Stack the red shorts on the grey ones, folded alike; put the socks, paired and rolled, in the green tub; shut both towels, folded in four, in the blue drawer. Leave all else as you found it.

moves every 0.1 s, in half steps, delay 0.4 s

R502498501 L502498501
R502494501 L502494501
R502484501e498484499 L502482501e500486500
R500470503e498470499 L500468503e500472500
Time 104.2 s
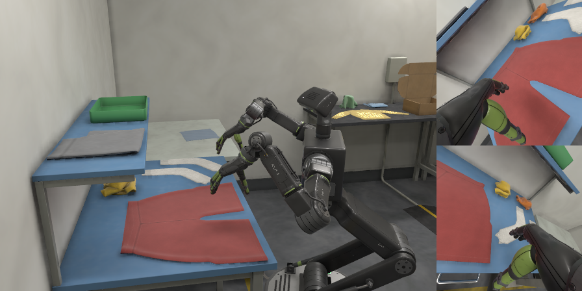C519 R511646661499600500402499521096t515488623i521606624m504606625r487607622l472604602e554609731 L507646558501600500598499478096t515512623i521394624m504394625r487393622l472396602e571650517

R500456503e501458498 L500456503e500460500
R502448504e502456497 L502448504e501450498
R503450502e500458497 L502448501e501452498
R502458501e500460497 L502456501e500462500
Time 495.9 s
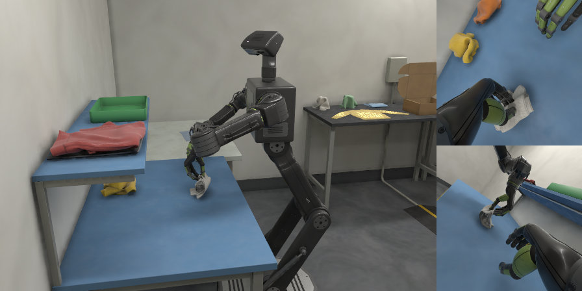C519 R470670702482587454470450418042t515518625i521575625m504576625r487576622l472578610e533612793 L476669647543589486585455473005t517461623i521441625m504440625r487445622l472444610e485604571

L493500503491500469500
L492500501491500469500
L492502501491500469500
L489504502489500467500
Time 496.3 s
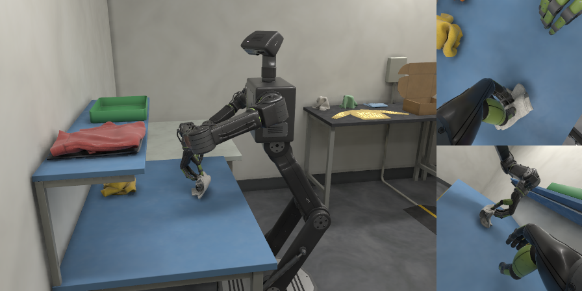C519 R470670702482587454470450418042t515518625i521575625m504576625r487576622l472578610e533612793 L475669648564574480571433478005t517460623i521441625m504440625r487445622l472444610e482604578

L485506504489500467500
L478512506491500469500
L475518507491500471500
L488512503494500484500
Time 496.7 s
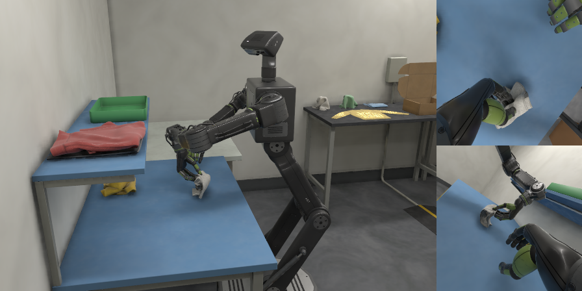C519 R470670702482587454470450418042t515518625i521575625m504576625r487576622l472578610e533611793 L474669648578557475554418483005t516460623i521441625m504440625r487445622l472444610e479606587

hold
L502498497
hold
hold
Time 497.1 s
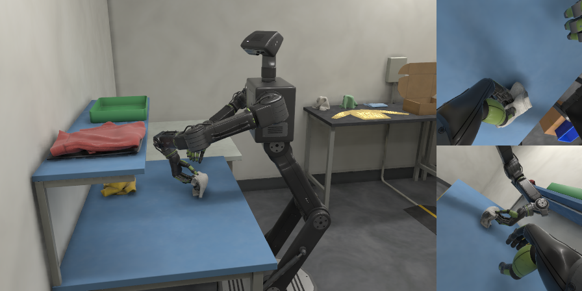C519 R470670702482587454470450418042t515518625i521575625m504576625r487576622l472578610e533611793 L469671650591531472530405491004t516460623i521441625m504440625r487446622l472444610e477610603

hold
L493504503
L485512504
L482514504
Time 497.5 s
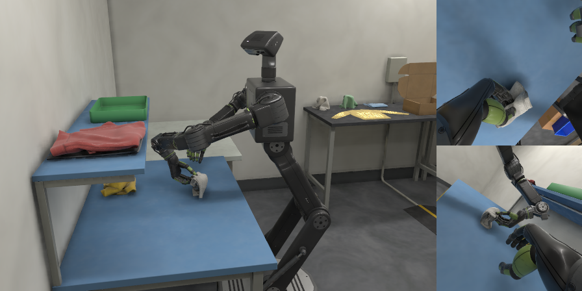C519 R470670702482587454470450418042t515518625i521575625m504576625r487576622l472578610e533611793 L469671650591529471528404491004t516460623i521441625m504440625r487446622l472444610e477611604

L479510505
L479510505
L482510504
L482512504500500503500
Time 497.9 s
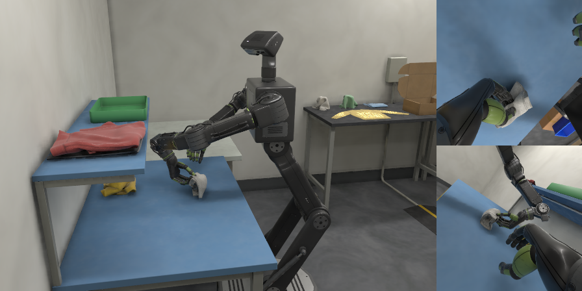C519 R470670702482587454470450418042t515518625i521575625m504576625r487576622l472578610e533611793 L467672650591529471528404491004t516460623i521441625m504440625r487446622l472444610e477611607

L485512504502500504500
L492508501
hold
hold
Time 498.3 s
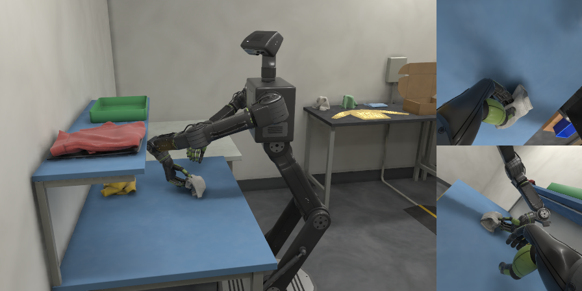C519 R470670702482587454470450418042t515518625i521575625m504576625r487576622l472578610e533611793 L462675652591529471528404492004t516460623i521441625m504440625r487446622l472444610e478612615

hold
hold
hold
L502496497
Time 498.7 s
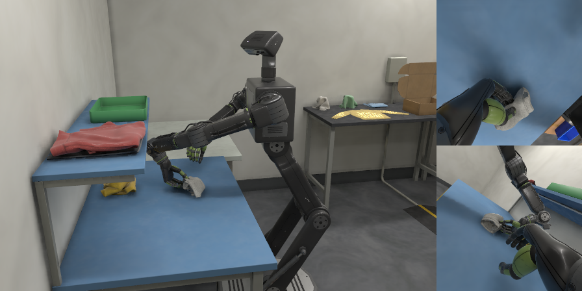C519 R470670702482587454470450418042t515518625i521575625m504576625r487576622l472578610e533611793 L459678653591531472529405491004t516460623i521441625m504440625r487446622l472444610e478613620

hold
hold
L504496498
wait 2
L501498498t500495499i500505499r500499500l500499500
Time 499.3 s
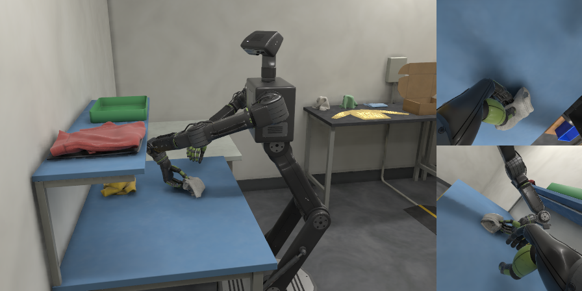C519 R470670702482587454470450418042t515518625i521575625m504576625r487576622l472578610e533611793 L459677652591531472530405491004t516460623i521441625m504440625r487446622l472444610e478612619

Lt499502500i500501499m501500500r500496500l500496500
Lt499506501i500498500m500499501r500494500l500494500
Lt499506501l501494500
Lt499505500r500497500
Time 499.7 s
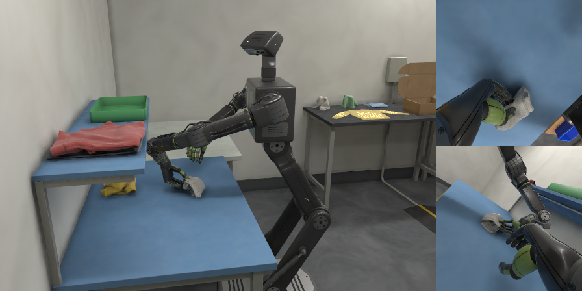C519 R470670702482587454470450418042t515518625i521575625m504576625r487576622l472578610e533611793 L459677652591531472530405491004t516460623i521441625m504440625r487446622l472444610e478612619

Lt500505500i500497500m500498500r500496500l500496500
L504498498501500508500t500503500
L507496497504500515500t500504500i500496500m500496499r500495500l500496500e491486451
L506494495508500523500
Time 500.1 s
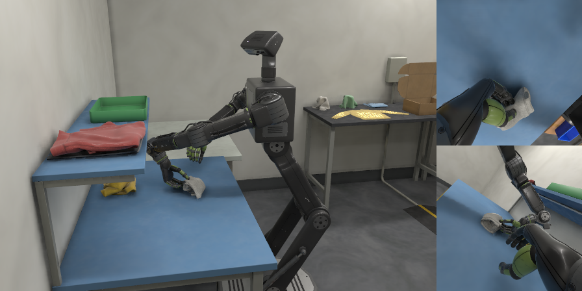C519 R470670702482587454470450418042t515518625i521575625m504576625r487576622l472578610e533611793 L459677653591531472530405491011t515465624i521440625m504439626r487440621l472438610e478612619

L506494495509500529500t500503500i500496500m500496500r500497500l500497500
L507492497511500533500
L507492497511500535500t500503500i500497500m500497500r500497500l500497500
L505492496511500535500
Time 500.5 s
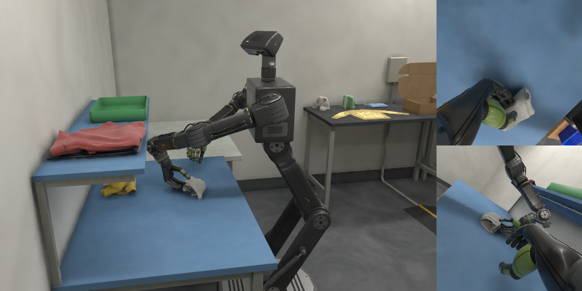C519 R470670702482587454470450418042t515518625i521575625m504576625r487576622l472578610e533612793 L459677653589535472533406490017t515469624i521438625m504437626r487437621l472435610e477611614

L504494498510500534500t500504500i500497500m500497500r500496500l500496500
L504496498510498534500
L504494498513498534500t500504500i500496500m500496500r500496500l500496500
L504494498513500534500
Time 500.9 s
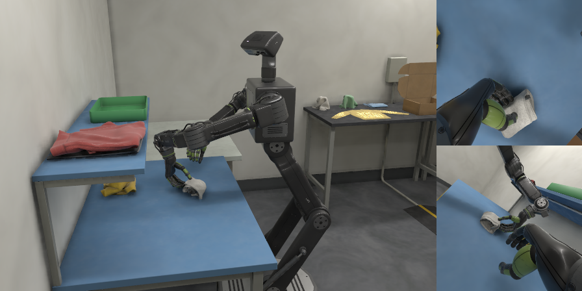C519 R470670702482587454470450418042t515518625i521575625m504576625r487576622l472578610e533611793 L460677652577559475556419482024t515473624i521433625m504433625r487433622l472431610e477607598

L504496498510500534500t500505500i500495500m500496500r500496500l500496500
L504496498510500534500m500497500e512492467
L504492498511500533500t500505500i500495500m500495500r500495500l500495500
L507480497510500527500t500504500
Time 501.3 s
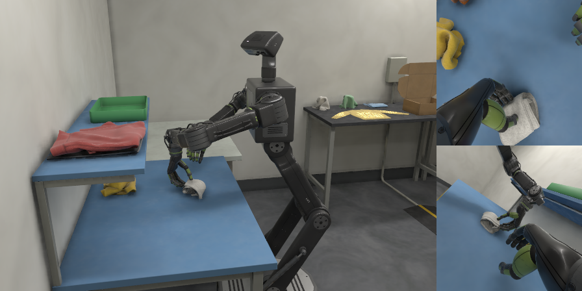C519 R470670702482587454470450418042t515518625i521575625m504576625r487576622l472578610e533612793 L460677652559579481575438477031t515476624i521430625m504430625r487429622l472427610e479605586

L511472495508500520500t500505500i500495500m500495500r500495500l500495500
L515468493504500518500t500505500m500496500r500496500l500496500
L517470493504500518500t501505500i500495500m500495500r500495500l500495500
L519478491506500519500t501505500i500496500m500495500r500496500l500495499
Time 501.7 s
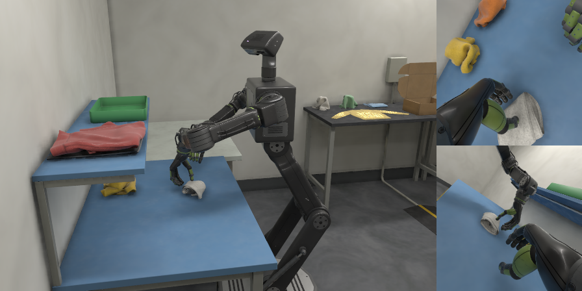C519 R470670702482587454470450418042t515518625i521575625m504576625r487576622l472578610e533611793 L459677653537592488588462472041t515481624i521425625m504425625r487425622l472423610e482603578

L517484493506500519500m500497500
L514492495503500512500t500502500
hold
hold
